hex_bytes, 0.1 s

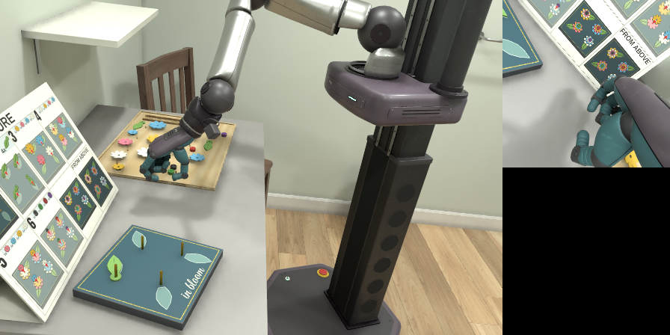R -143 544 894, 0 100 1, -96 0 -26, 17, tips 17 25 106, 17 69 108, 6 44 75, -10 40 66, -22 39 59. Base. Camera 1429, 5 48 88, 99 -11 0

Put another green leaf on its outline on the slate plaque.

6EF77E80F800800800D26800800800800800800800800800800800800800800800800800800
